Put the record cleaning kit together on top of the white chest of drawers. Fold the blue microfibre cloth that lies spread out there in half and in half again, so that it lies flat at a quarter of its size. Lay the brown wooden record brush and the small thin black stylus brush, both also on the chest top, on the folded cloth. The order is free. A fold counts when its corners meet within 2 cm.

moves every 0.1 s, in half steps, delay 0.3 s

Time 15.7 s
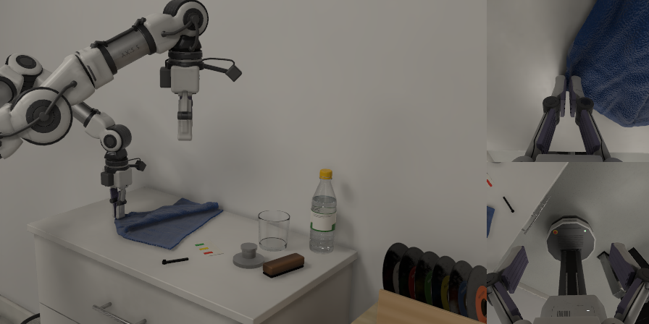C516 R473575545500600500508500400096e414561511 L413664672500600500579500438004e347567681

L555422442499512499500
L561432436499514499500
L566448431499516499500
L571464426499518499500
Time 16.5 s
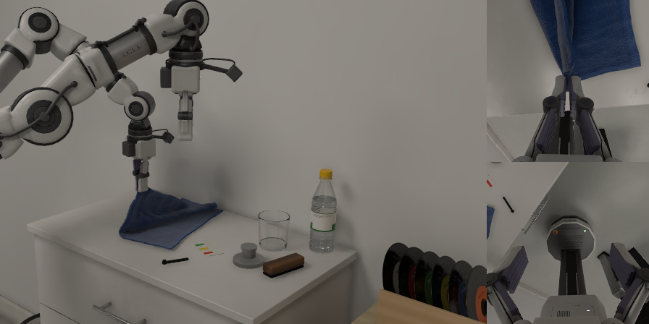C516 R473575545500600500508500400096e414560511 L434637651499600501567501426004e371536650

L549580448497512497500
L544580453497510497500
L534568463499508499500
L524552473499506499500
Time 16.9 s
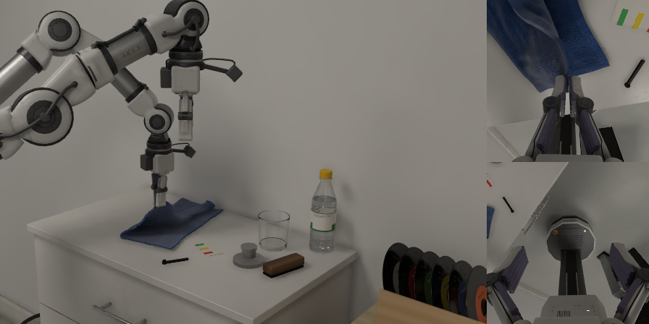C516 R473575545500600500508500400096e414560511 L448645637499600501558502419004e389538632

L513528484
hold
hold
hold
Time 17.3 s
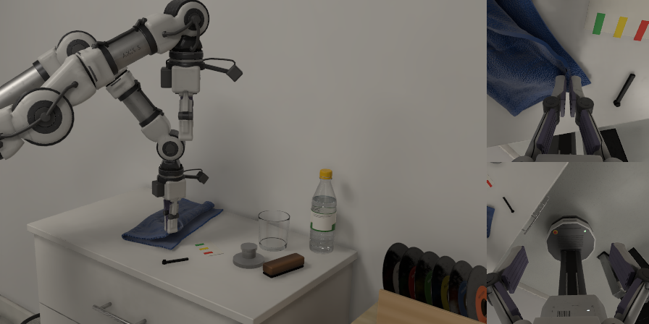C516 R473575545500600500508500400096e414560511 L455659630499600500553501415004e401547624

hold
hold
hold
L500498497
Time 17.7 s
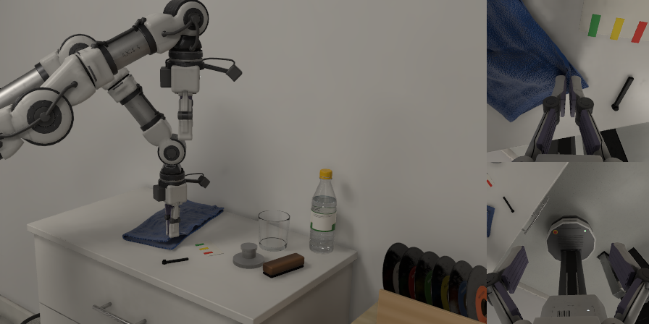C516 R473575545500600500508500400096e414560511 L456660629499600500553500415004e402548623

hold
L500498497
hold
hold
